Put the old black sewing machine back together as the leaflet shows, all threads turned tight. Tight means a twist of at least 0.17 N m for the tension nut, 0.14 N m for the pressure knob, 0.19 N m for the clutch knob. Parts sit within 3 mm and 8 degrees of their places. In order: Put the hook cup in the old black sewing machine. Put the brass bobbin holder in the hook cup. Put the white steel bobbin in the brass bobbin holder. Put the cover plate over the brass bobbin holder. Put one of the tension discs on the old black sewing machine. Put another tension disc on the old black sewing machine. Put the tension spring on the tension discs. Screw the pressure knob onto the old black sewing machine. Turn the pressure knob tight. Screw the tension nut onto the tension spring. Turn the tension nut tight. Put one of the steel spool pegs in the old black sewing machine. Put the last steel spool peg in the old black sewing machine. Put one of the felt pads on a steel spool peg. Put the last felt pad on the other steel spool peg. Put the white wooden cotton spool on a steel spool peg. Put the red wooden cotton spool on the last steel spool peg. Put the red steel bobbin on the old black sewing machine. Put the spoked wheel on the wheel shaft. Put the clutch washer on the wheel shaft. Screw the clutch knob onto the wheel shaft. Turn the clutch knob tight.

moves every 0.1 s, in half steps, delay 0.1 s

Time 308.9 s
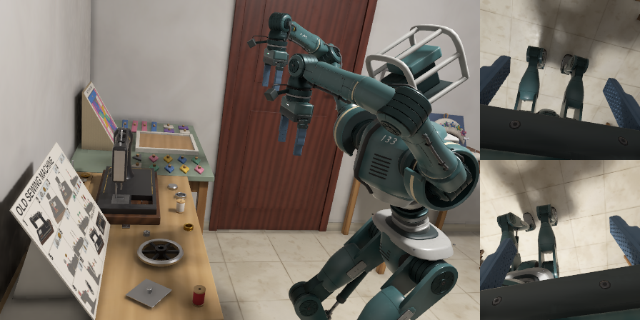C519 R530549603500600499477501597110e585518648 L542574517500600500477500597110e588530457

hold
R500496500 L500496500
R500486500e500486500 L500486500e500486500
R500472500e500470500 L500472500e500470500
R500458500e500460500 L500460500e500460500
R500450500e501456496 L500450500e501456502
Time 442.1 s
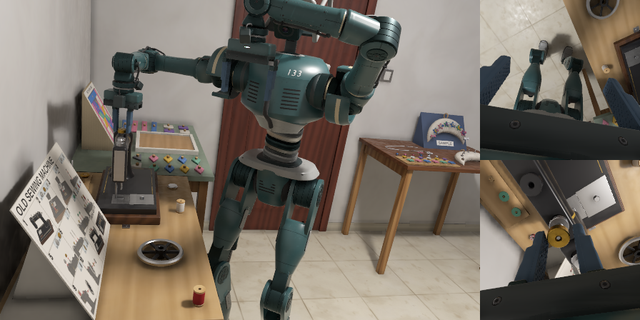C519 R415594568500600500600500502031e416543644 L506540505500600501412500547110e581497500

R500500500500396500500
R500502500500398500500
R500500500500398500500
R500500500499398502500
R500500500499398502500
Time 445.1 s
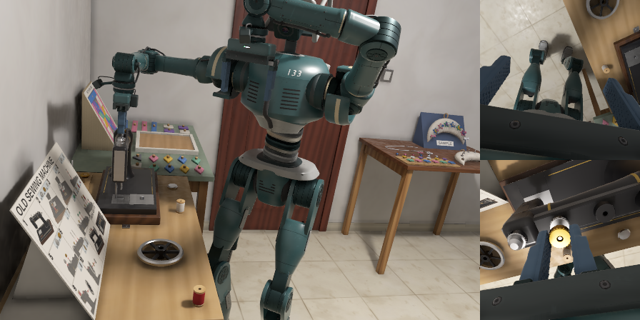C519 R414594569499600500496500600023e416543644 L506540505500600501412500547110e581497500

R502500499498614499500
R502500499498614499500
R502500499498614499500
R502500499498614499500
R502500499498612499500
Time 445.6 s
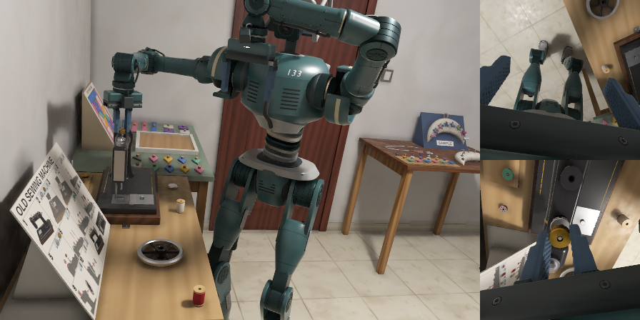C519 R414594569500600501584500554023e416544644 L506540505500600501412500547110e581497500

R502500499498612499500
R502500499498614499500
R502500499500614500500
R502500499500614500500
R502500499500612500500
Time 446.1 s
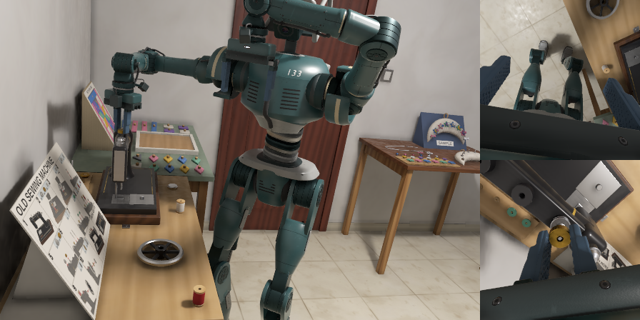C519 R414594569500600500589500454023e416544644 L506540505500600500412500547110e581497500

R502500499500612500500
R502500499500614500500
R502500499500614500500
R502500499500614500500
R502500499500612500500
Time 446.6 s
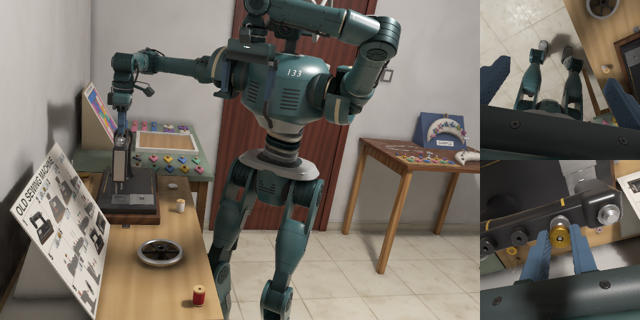C519 R414595569501600500505500400023e416544644 L506540505500600500412500547110e581497500

R502500499500612500500
R502500499500612500500e499492502 Le502500501
R502500499500612500500
R502500499500606500500
R502500499500566500500
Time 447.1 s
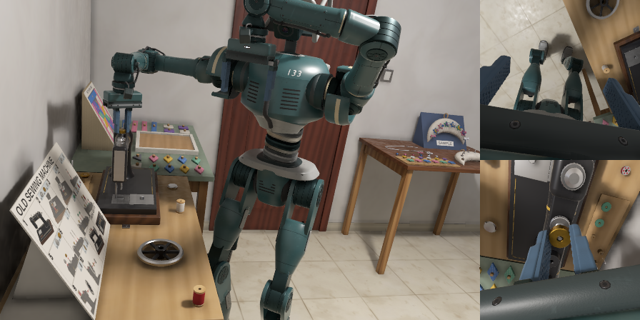C519 R414595569500600500416500445023e416543644 L506540505500600500412500547110e581497500

R502500499500526500500
hold
hold
R502500499500500500510
R502500499500490500508
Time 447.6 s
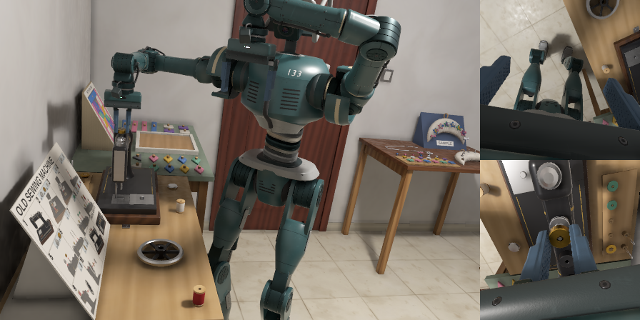C519 R414595569500600500404500472023e416543644 L506540505500600500412500547110e581497500

R500500500499452502500
R499500502500412500500
R499500502500394500500
R500500500500390500500
R500500500500388500500
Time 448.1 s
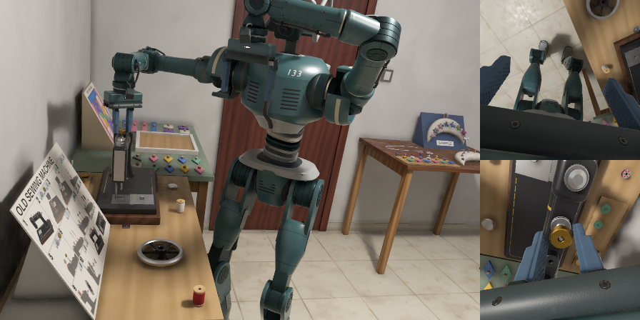C519 R415595569500600500432500426031e416543644 L506540505500600500412500547110e581497500

R498500499500388500500
R498500499500390500500
R500500500499390502500
R500500500499388502500
R500500500500388500500
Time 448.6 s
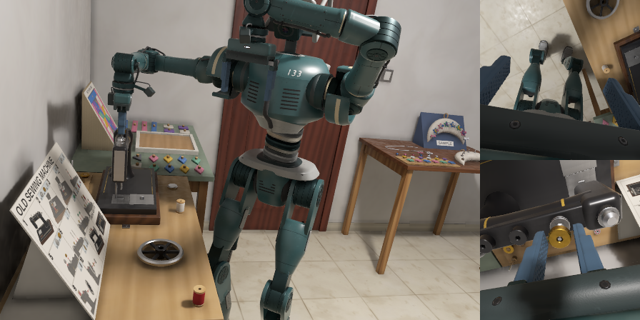C519 R414595569500600500530500404031e416543644 L506540505500600501412500547110e581497500

R500500500500390500500
R500500500500390500500
R500500500500390500500
R500500500500388500500
R500500500500388500500
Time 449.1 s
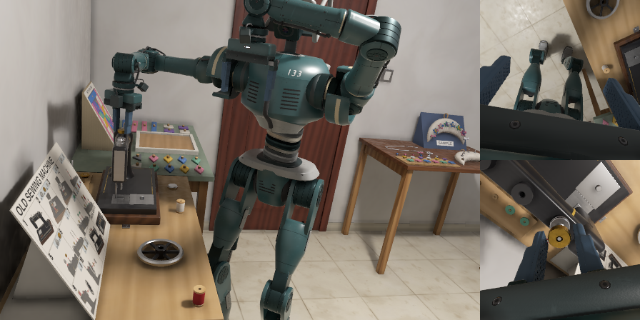C519 R414595569500600500597500477031e416543644 L506540505500600501412500547110e581497500

R500500500500390500500
R500500500500388500500
R500500500500390500500
R500500500500390500500
R500500500500388500500
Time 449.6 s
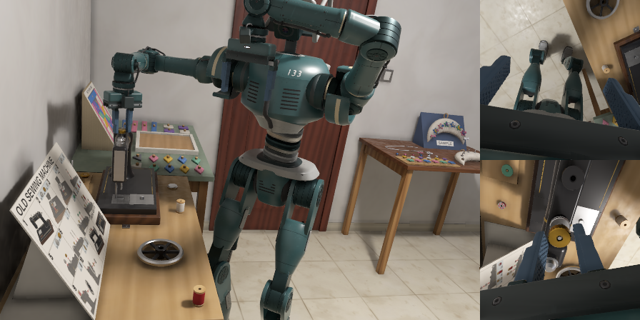C519 R414595569501600500569500572031e416543644 L506540505500600501412500547110e581497500

R500500500499390502500
R500500500499390502500
R500500500502388501500
R500500500502388501500
R500500500500388500500
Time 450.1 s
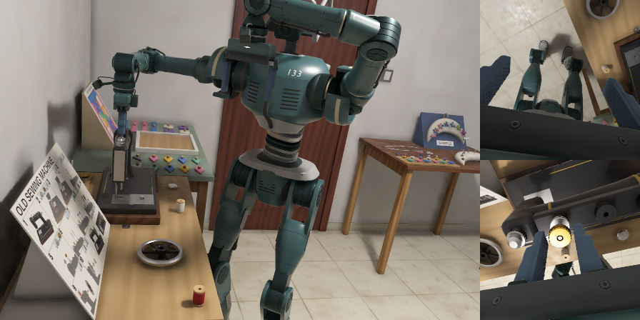C519 R415595569500600500472500596031e416543644 L506540505500600500412500547110e581497500

R500500500500390500500
R500500500500390500500
R500500500500398500500
R500500500500434500500
R500500500502476501500
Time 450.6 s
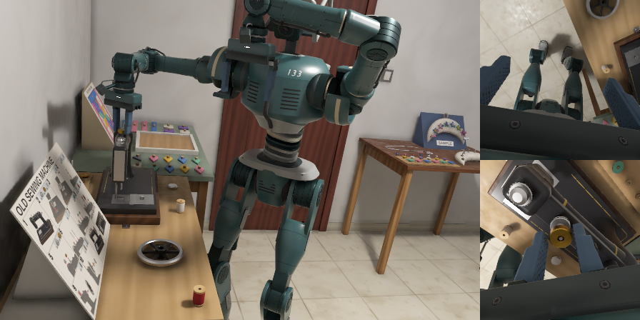C519 R415595569500600500404501527031e416543644 L506540505500600501412500547110e581497500

hold
R500500500500500500481
hold
hold
hold
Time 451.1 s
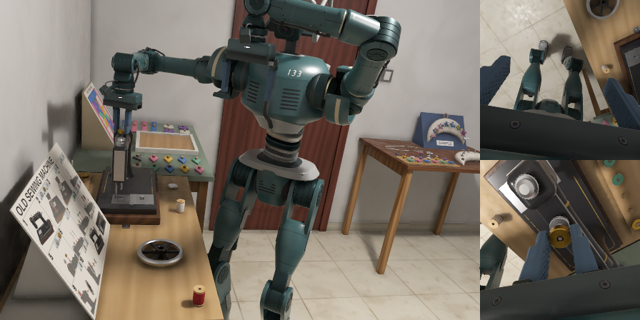C519 R414595569500600500401500516024e416544644 L506540505500600501412500547110e581497500

R502500499500508500500
R502500499500548500500
R502500499500588500500
R502500499498608499500
R502500499498612499500
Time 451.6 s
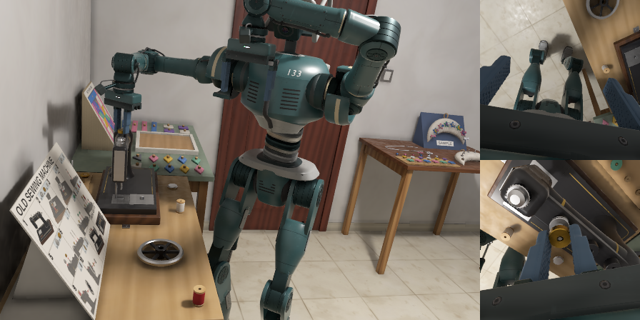C519 R414595569500600500412500548023e416544644 L506540505500600500412500547110e581497500

R502500499500614500500
R502500499500612500500
R502500499498612499500
R502500499498614499500
R502500499498612499500
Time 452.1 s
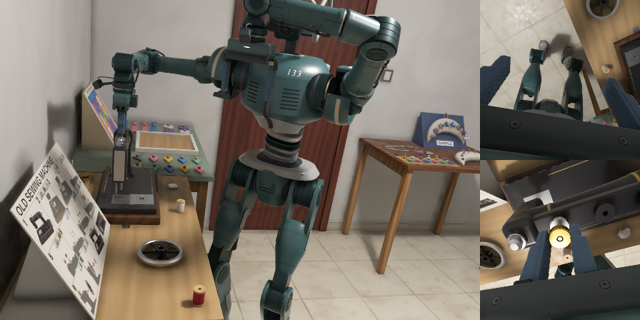C519 R414595569500600500497500600023e416544644 L506540505500600500412500547110e581497500

R502500499498612499500
R502500499498612499500
R502500499498612499500
R502500499498614499500e499492502
R502500499498614499500
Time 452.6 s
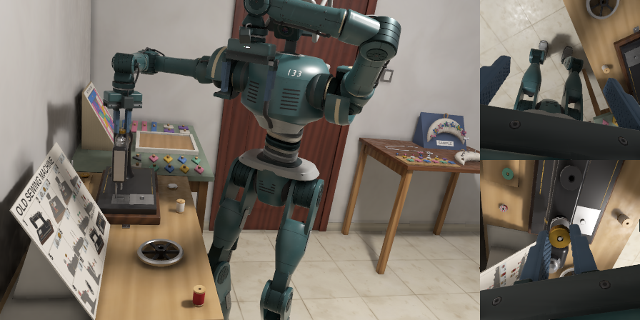C519 R414595569500600500584500554023e416544644 L506540505500600501412500547110e581497500

R502500499498614499500
R502500499500612500500
R502500499500612500500
R502500499500614500500
R502500499498612499500
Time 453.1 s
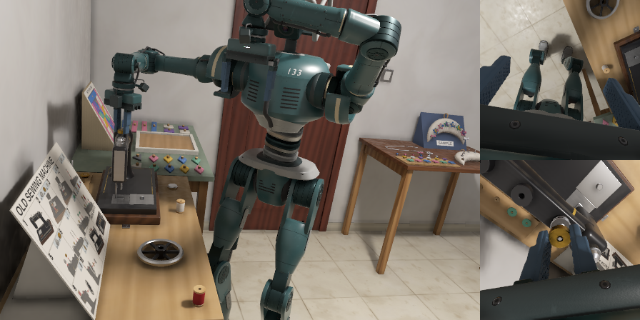C519 R414595569500600500589500454023e416543644 L506540505500600501412500547110e581496500

R502500499498612499500
R502500499500612500500
R502500499500614500500
R502500499498614499500
R502500499498614499500
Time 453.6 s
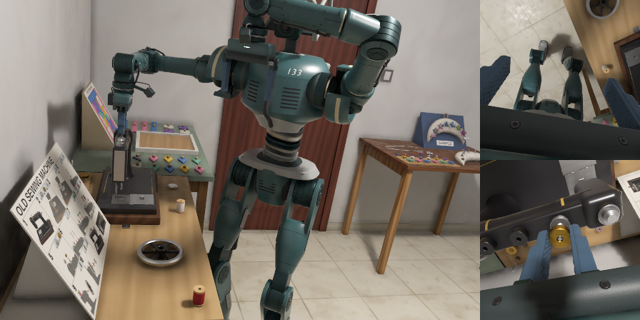C519 R414595569500600500505500400023e416543644 L506540505500600500412500547110e581496500

R502500499498612499500
R502500499499612498500
R502500499498612499500
R502500499498604499500
R502500499500564500500
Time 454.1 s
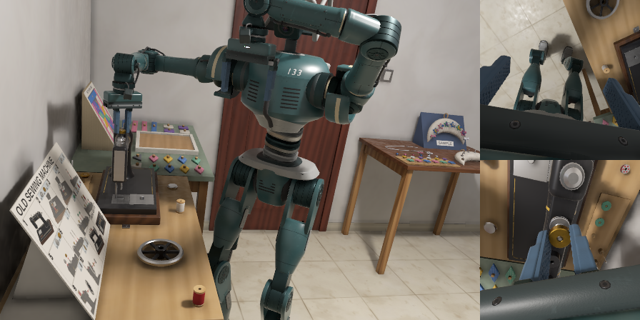C519 R414595569500600500416500446023e416543644 L506540505500600500412500547110e581496500

R502500499500524500500
hold
hold
R502500499498498499510
R502500501499490498508
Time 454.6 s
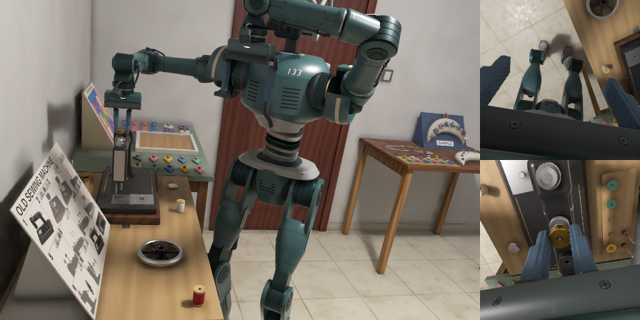C519 R414595569500600501404500473023e416544644 L506540505500600500412500547110e581496500

R502500501501452498500
R500500500500412500500
R500500500500394500500
R500500500500388500500
R500500500500388500500
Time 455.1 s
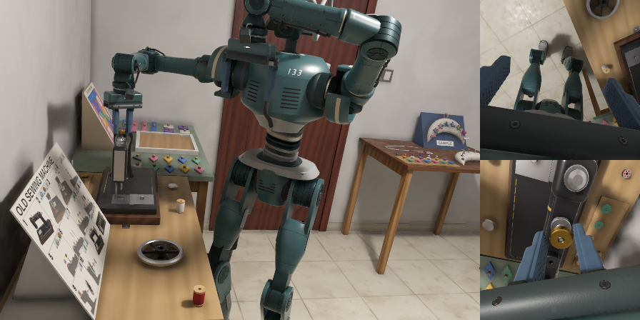C519 R415595569501600500432501427031e416543644 L506540505500600501412500547110e581496500

R498500499500388500500
R498500499500388500500
R500500500500390500500
R500500500499390502500
R500500500500388500500
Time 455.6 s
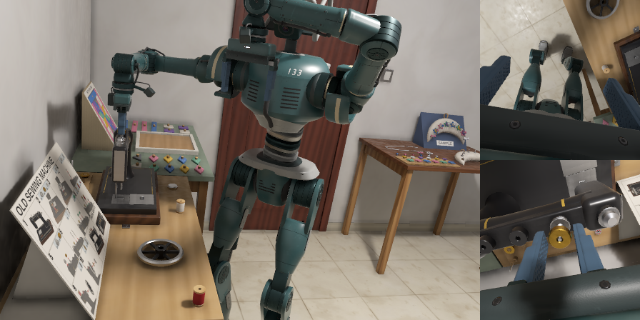C519 R415595569501600500529500404031e416544644 L506540505500600501412500547110e581496500

R500500500500388500500
R500500500500388500500
R500500500500388500500
R500500500500390500500
R500500500500390500500
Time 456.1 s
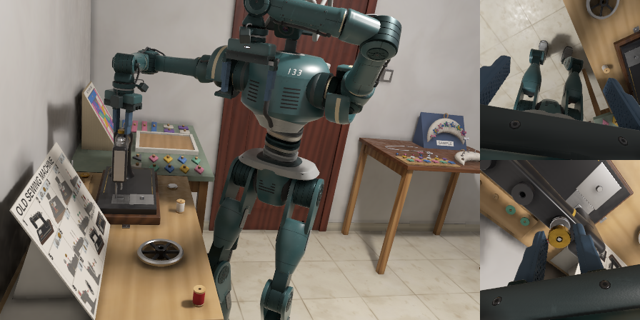C519 R415595569500600500597500477031e416544644 L506540505500600501412500547110e581496500

R500500500500388500500
R500500500500388500500
R500500500500390500500
R500500500500390500500
R500500500500388500500
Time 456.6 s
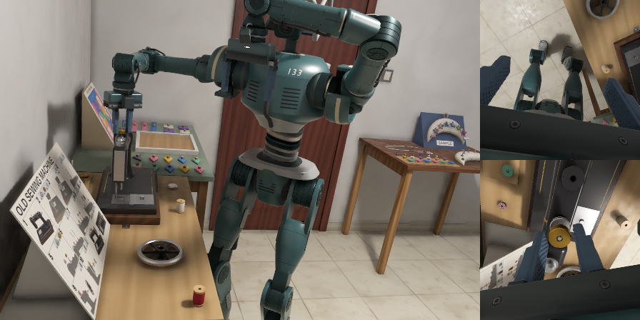C519 R415595569500600499569500572031e416543644 L506540505500600501412500547110e581496500

R500500500502388501500
R500500500502388501500
R500500500500388500500
R500500500500388500500
R500500500500388500500
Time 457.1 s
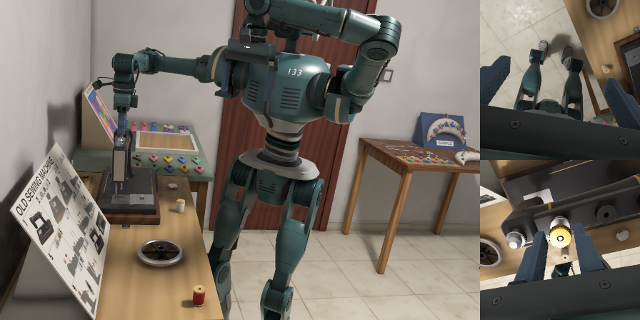C519 R414595569500600500472500596031e416544644 L506540505500600501412500547110e581496500

R500500500500388500500
R500500500500388500500
R500500500500396500500
R500500500502434501500
hold
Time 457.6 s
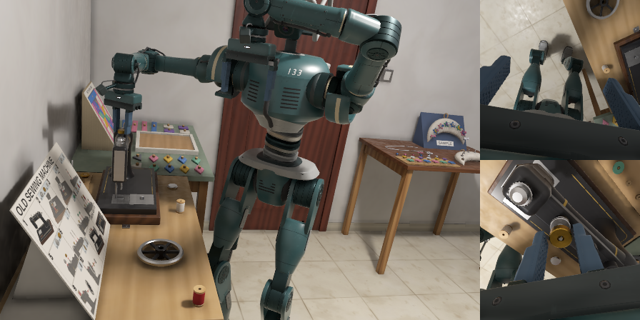C519 R415595569501600499403501526031e416544644 L506540505500600501412500547110e581496500

hold
R500500500500500500481
hold
hold
hold
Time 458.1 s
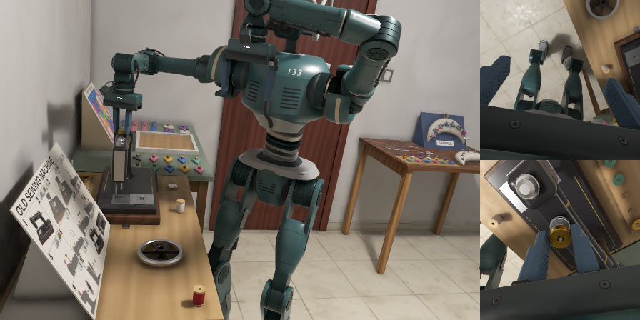C519 R414595569500600500401500516024e416544644 L506540505500600500412500547110e581496500

R502500501498508499500
R502500501498546499500
R502500501500588500500
R502500501500608500500
R502500501500612500500
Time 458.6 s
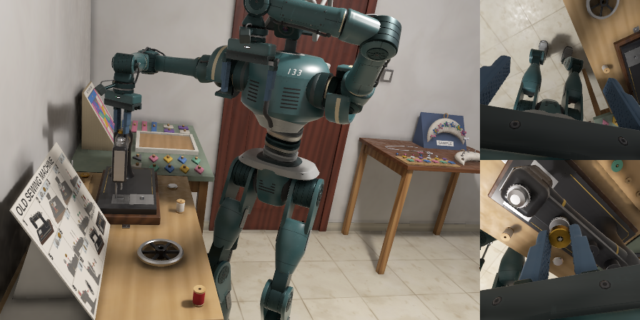C519 R414595569500600500412500547024e416544644 L506540505500600501412500547110e581496500

R502500501501614498500
R502500501501612498500
R502500501498612499500
R502500499498612499500
R502500499500610500500
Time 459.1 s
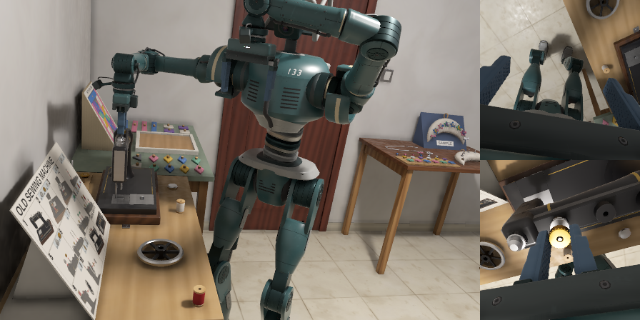C519 R414595569500600500497500600023e416544644 L506540505500600501412500547110e581496500

R502500501500612500500
R502500501498612499500
R502500501498612499500
R502500501498612499500
R502500501500610500500
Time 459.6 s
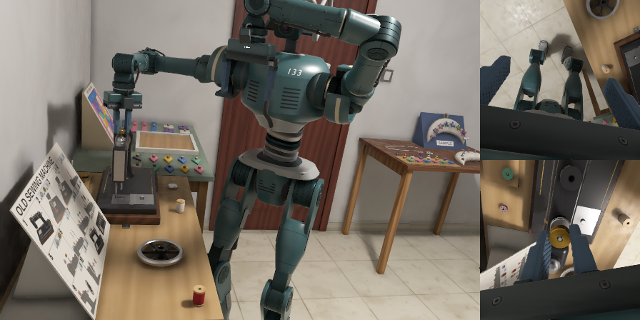C519 R414595569500600500585500553023e416544644 L506540505500600501412500547110e581496500

R502500501500612500500
R502500501500614500500
R502500501500612500500
R502500501500610500500
R502500501500612500500
